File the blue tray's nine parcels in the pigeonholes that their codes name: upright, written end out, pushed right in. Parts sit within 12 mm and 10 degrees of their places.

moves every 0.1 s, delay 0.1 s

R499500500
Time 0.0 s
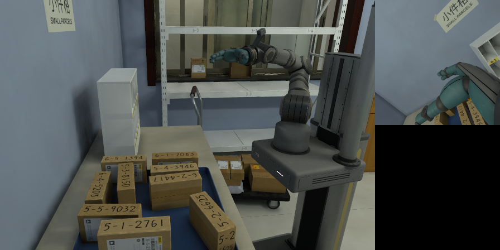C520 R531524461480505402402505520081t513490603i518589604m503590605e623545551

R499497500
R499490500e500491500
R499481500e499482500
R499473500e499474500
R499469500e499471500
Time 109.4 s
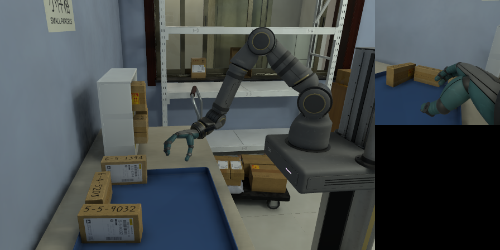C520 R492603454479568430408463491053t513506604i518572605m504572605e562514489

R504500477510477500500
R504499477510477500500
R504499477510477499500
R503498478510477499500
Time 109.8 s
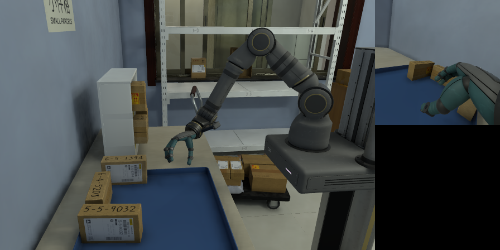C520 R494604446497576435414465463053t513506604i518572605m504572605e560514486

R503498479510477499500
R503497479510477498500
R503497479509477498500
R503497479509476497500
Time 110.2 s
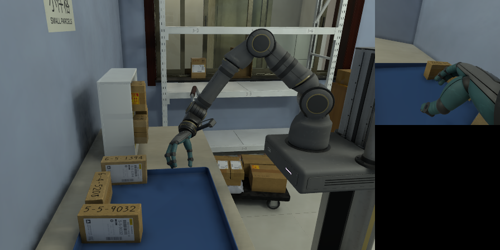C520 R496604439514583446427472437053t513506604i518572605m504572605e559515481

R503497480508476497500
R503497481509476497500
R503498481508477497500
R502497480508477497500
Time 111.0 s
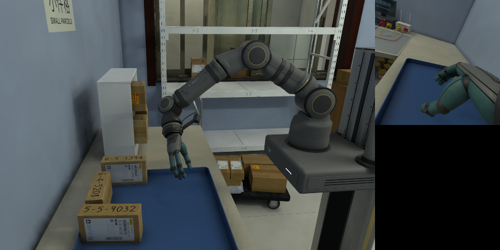C520 R499602426543588481474492404053t513506604i518572605m504572605e550524467

R505497475506477496500
R506497472505479497500
R507497471504484497500
R506498474503489498500
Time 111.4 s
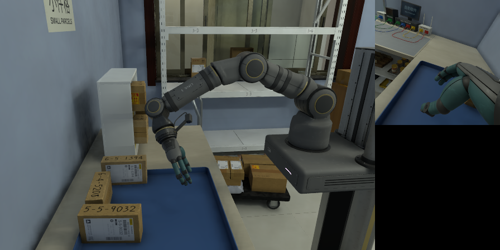C520 R501601418549587498499499400053t513506604i518572605m504572605e547533460

R504498483
hold
hold
hold
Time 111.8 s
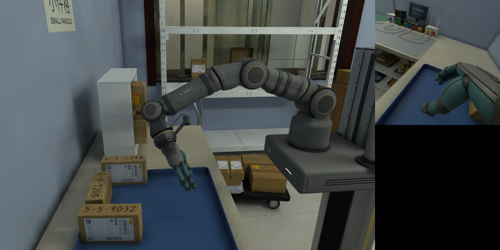C520 R502601413550587502504500400053t513506604i518572605m504572605e546535457

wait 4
R500499501
hold
hold
B502500500
B509502500
B521505500
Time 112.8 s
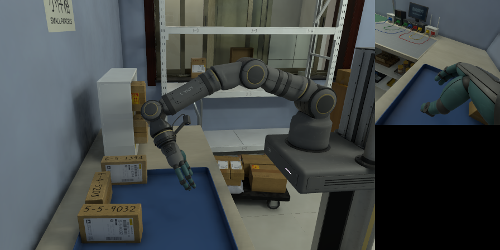C520 R501600413550587502503500400053t513506604i518572605m504572605e545535456

B535508500
B546510501
B555512501
B561513501
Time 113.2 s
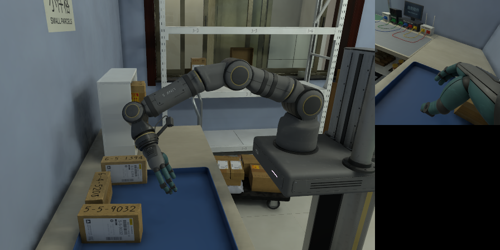C520 R487601408550587502503500400053t513506604i518572605m504572605e534535452

B564514500
B564514501
B562514501
B557513501
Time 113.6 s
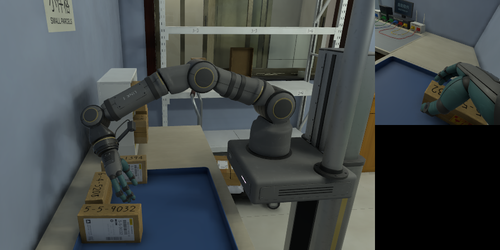C520 R461601399550587502504500400053t513506604i518572605m504572605e509535444

B548511500
B538508500
B526505500
B513503500
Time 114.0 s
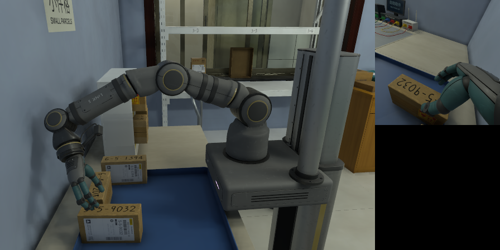C520 R443601393550587502504500400053t513506604i518572605m504572605e488535437

hold
hold
hold
hold
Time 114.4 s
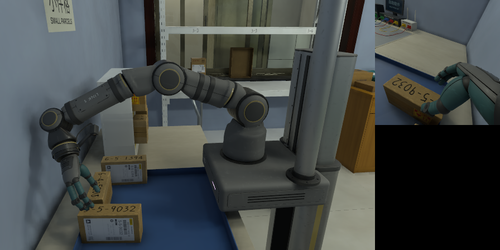C520 R442601392550587502504500400053t513506604i518572605m504572605e485535436

hold
hold
R504508501
R508518500
R510529500500501500500
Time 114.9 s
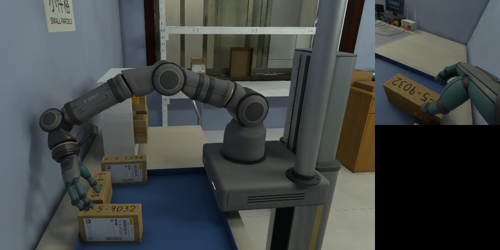C520 R442602392550587502504500400053t513506604i518572605m504572605e485535436

R508535500
R505535501
R502531501
R501524501
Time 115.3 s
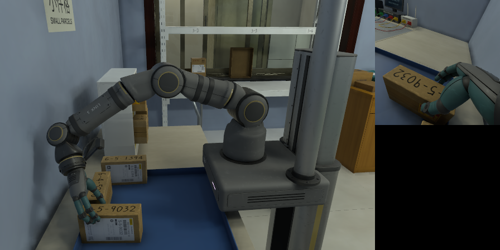C520 R444612392550587502503500400053t513506604i518572605m504572605e485537435

R500519500t500503500i500497500m500497500
R500512500t500506500i500494500m500495500
R500507501m500495500
Rt500505500i500495500m500495500
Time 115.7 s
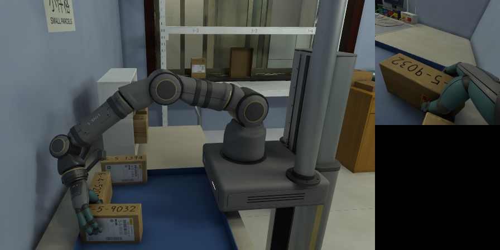C520 R445619392550587502503500400046t513510604i518568605m504568605e483541435

R500501501t499499500i500500501m500495500
Rt500505500i500497500m500499500
Rt500515498i499491499m500497499
Rt501525495i499486497m500494498
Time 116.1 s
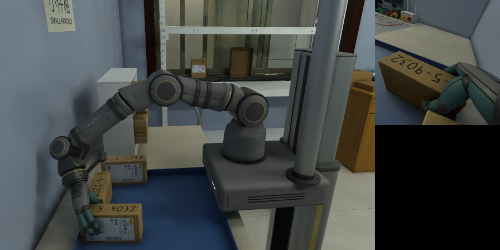C520 R444620392550587502503500400043t513510604i518566606m504566606e483542435

Rt501525495i499485497m500492498
Rt502525494i500483496m500490497
Rt502525494
R500493500m500490498
R500481501
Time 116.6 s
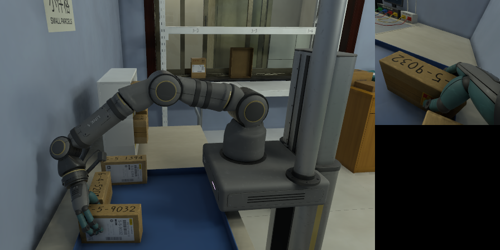C520 R444620392550587502503500400039t513513604i518565605m504565605e483542435

R500464501500501500500
R500448501500502500500
R500438501500506500500e515460508
R501434503500511499500
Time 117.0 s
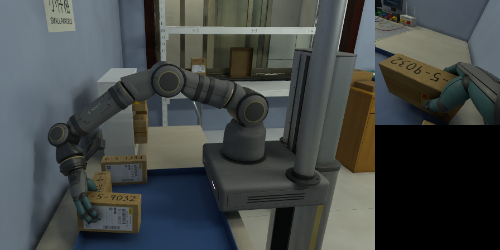C520 R444608392550587501501500400039t513513604i518565605m504565605e485535435

R503438510500516499500
R505448521500520498500
R508460532499523498500
R509472541499524498500
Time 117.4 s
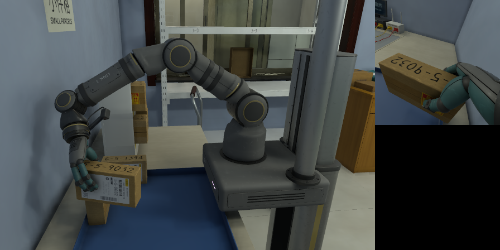C520 R445589395550586492483501401039t513513604i518565605m504565605e493520439

R511481547500524499500
R511488550500524499500
R512492551500524499500
R512495551500524498500
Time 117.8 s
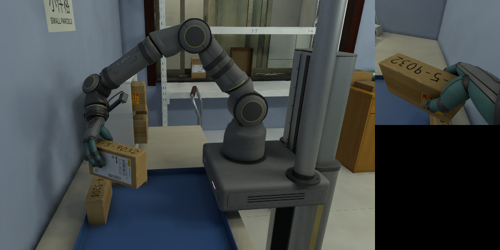C520 R449582410546586478456500410039t513513604i518565605m504565605e504508446

R513497551500524498500
R514498551500524498500
R515499550500524499500
R516501550500524499500
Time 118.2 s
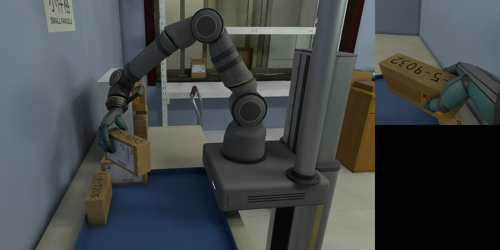C520 R453581427539585465432501426039t513513604i518565605m504565605e513501451

R517501550500524499500
R519502550500524499500
R520503549500524499500
R521504548500524499500
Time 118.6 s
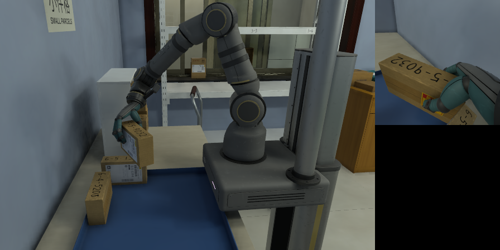C520 R458582443529585455414501448039t513513604i518565605m504565605e522497454

R522504547500524499500
R523505547500524500500
R525506546500524500500
R526507545499524500500
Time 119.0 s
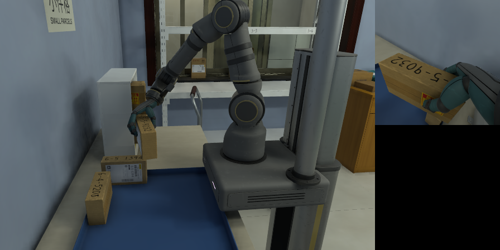C520 R466584461513584448403501478039t513513604i518565605m504565605e531495456

R527507545499524499500
R528507545500524499500
R527508545500524499500
R526508545500524500500
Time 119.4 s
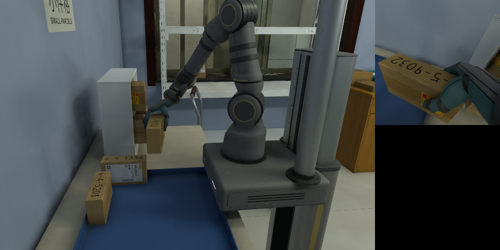C520 R474586474500584446400502502039t513513604i518565605m504565605e535494457

R523508546499524500500
R521508548500525500500
R519508549500525500500
R516508549500525500500
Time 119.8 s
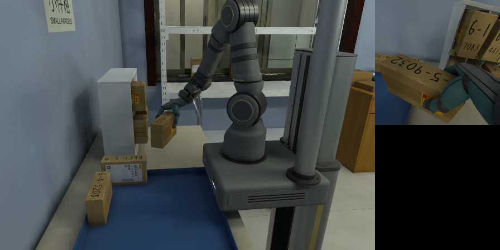C520 R481589490484584447405501530039t513513604i518565605m504565605e536494459

R514507549499524500500
R511507550499524500500
R510507551500524501500
R508507551500524501500
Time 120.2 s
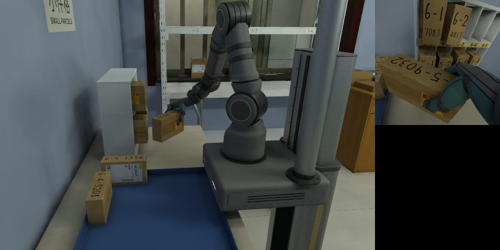C520 R486592509468583454419501559039t513513604i518565605m504565605e531496465

R506507551500525501500
R504507551500525501500
R502506551500525501500
R501506551500525501500
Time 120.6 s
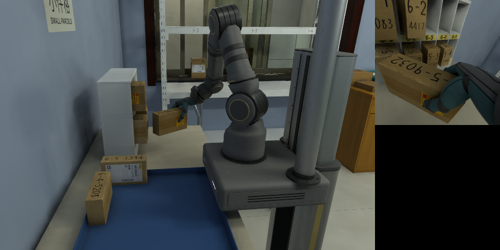C520 R487594526456582465439501579039t513513604i518565605m504565605e526500471

R499506552500524501500e489511516
R498506552500524501500
R497506553500524501500
R497506556500525501500
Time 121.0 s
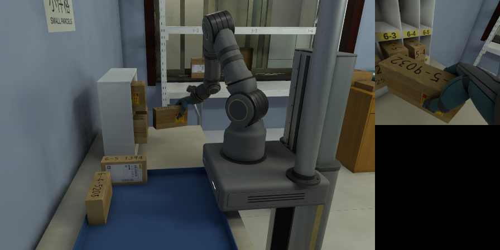C520 R487596542448582476460501592039t513513604i518565605m504565605e523503475

R496506559500523501500
R495506561500519501500
R493505556500513501500
R493505547500508501500
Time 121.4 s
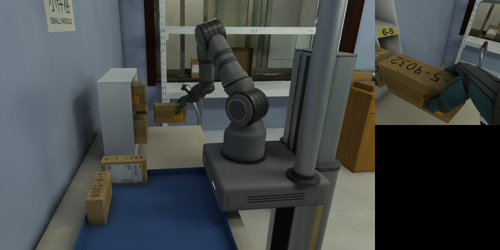C520 R486598562443581489483501599039t513513604i518565605m504565605e518509482

R493503532
R495501517
hold
hold
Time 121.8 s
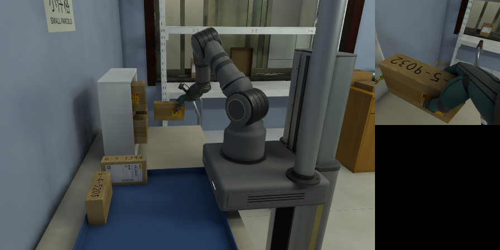C520 R484600573442581492488501599039t513513604i518565605m504565605e515516488

hold
hold
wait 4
R492499498
R484499497499500499500
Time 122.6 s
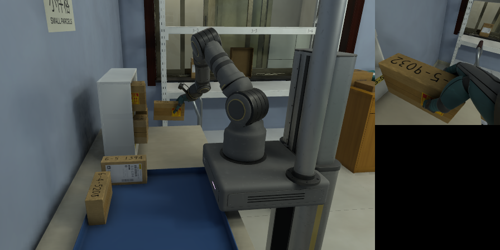C520 R484600573442581492488501599039t513513604i518565605m504565605e515516488

R472499496
R463499496
R457500495
R455499495t503526493i499484497m500491498
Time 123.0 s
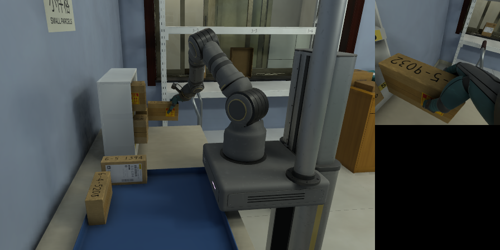C520 R475600572442581491488502599039t513513604i518565605m504565605e513516487

R454499497
R454499499
R454499499
R455499498
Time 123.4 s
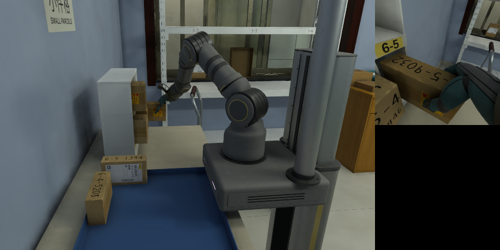C520 R460600571442581491488502599039t514513604i517565605m504565605e508519486

R459499497
R464500497
R472500497
R480501497
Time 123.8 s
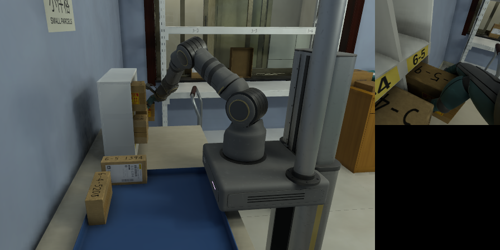C520 R446600570442581491488502599039t513513604i517565605m504565605e504523485

hold
R495501499
hold
hold
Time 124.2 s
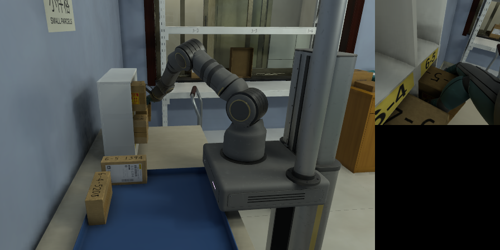C520 R443600570442581492489502599039t513513604i517565605m504565605e502524485

hold
R498500499t501513498i500492499m500495499
R498499499t501500500i501500500m500499500
R498497499t500499500i500501500m500501500
R498495499t500499500i500502500m500502500
R498494499i500503500m500503500
Rt500499500i501503500m500503500
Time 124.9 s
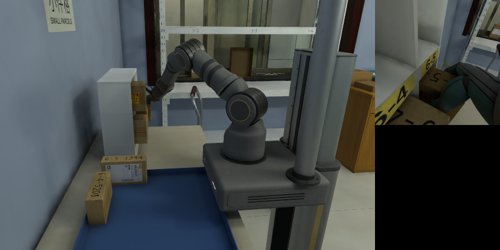C520 R443599569442581492489502599045t513510604i516567605m503567605e502524484

Rt500494500i501507500m500506500
Ri502508500m500504500
Rt500497500i502506500
R500500500i502503500
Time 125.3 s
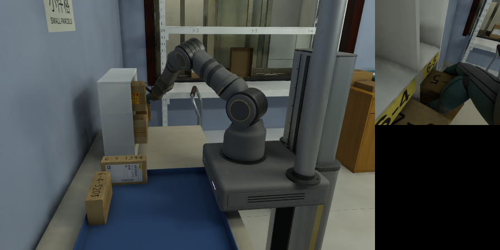C520 R442598569442581492488502599054t513506605i517573605m503572605e502524484

Rt500501500i501499500
Ri500498500
R501500500i499497500
hold
R501500500
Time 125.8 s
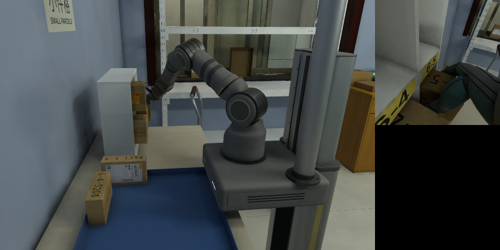C520 R443598569442581492488502599054t513506604i518573605m503572605e502524484

Ri500499500
R500500500
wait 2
R510499501
R523498502
R538498504
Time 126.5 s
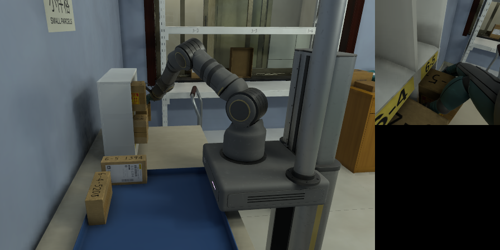C520 R444598570442581492488502599054t513506604i517572605m503572605e503523484

R548498505
R550499505
R547500503500499500500
R534502495500493500500
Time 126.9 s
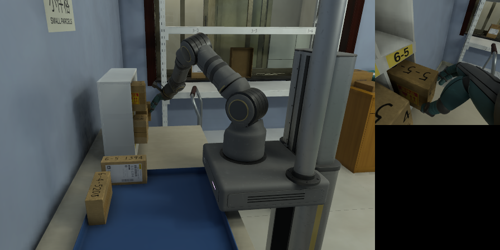C520 R457598571442581492488502599054t513506604i517572605m503572605e508519486

R520505487500486500500
R503506481500480500500
R490507480500479499500
R478504484499485499500
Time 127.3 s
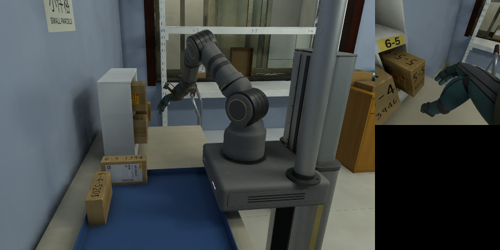C520 R466599568444581485476502597054t513506604i517572605m503572605e512517487

R472502489
R473500494500497500500
R478500496
R487500498
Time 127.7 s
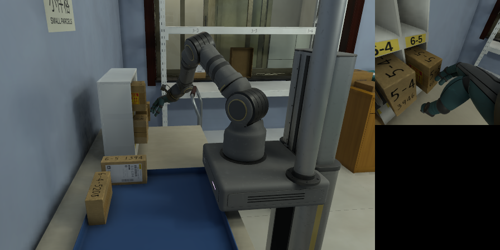C520 R459600564447581477463502593054t513506604i517572605m503572605e510519488

R493500499
hold
Ri501501500
hold
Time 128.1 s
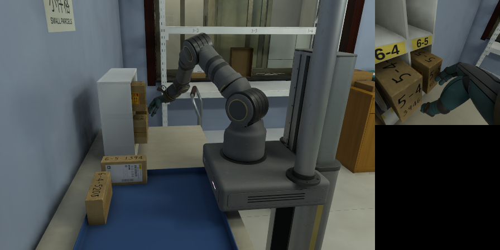C520 R456600563447581477463502593053t513506604i517571605m503572605e509520487

hold
R507499500t500498500i501505500m500503500
R514499500
R519499493m500502500
R519499482499498500500i500501500
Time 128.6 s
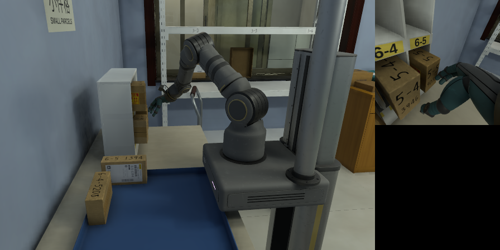C520 R458600563447581477463502593058t513505605i518575605m503575605e509519487

R518498465498494500500i500499500
R519497451498489499500
R520496442497484499500
R520495437496479499500
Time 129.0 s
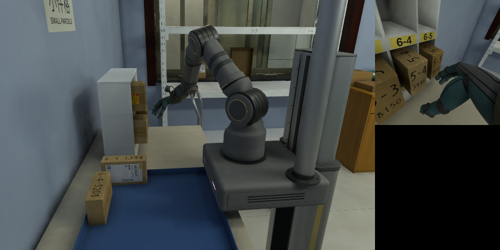C520 R465600552449581472457503590058t513504605i518575605m503575605e513513484

R519495435495476499500
R518495433495475500500
R517495432495476500500
R515495432495476501500
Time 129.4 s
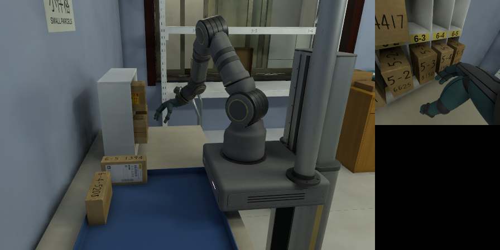C520 R472598530458580457435507576058t513504605i518575605m503575605e519506478

R513494431496476501500
R511493431496477501500
R509493430497477501500
R505493430497478502500
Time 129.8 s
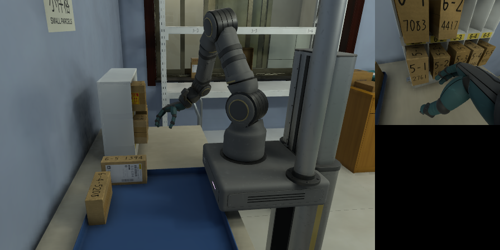C520 R477596504472577443416509553058t513504605i518575605m503575605e526499469

R497494430498478502500
R488496431499479502500
R478498433499479502500
R470500436499480503500
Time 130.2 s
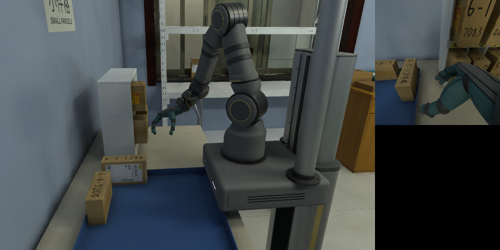C520 R475594480485576437405507531058t513504605i518575605m503575605e530496462

R462502439500480503500
R457504442500481503500
R453505446501482503500
R450506448500483503500
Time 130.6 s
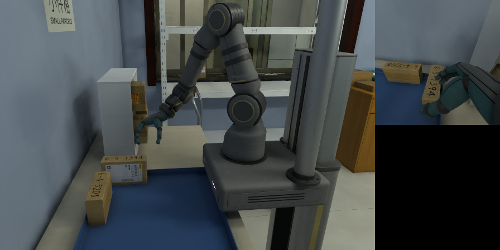C520 R462595460497576435401504509058t513504605i518575605m503575605e524498460

R448507450501484503500
R448507450501485503500
R448508452501488503500
R451508455500491502500
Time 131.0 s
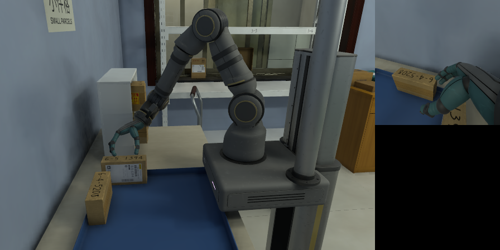C520 R448597446506576436400502493058t513504605i518575605m503575605e516501459

R459509463
R469508472
R482506484
hold
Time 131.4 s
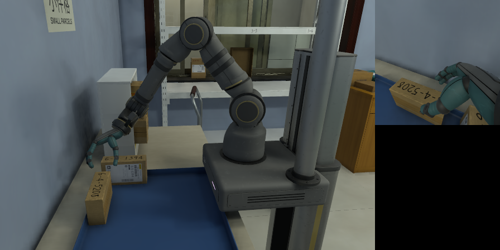C520 R435600433509576436401501486058t513504605i518575605m503575605e506506456

R497501499
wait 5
R499499501
hold
hold
hold
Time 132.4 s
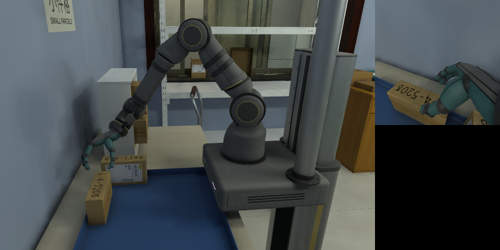C520 R433601432508576436401500487058t513504605i518575605m503575605e505507456

R500509496
R501518491
R501530490
R501535492501499500500t500502500i500498500m500498500
R500535496t500506500i500496500
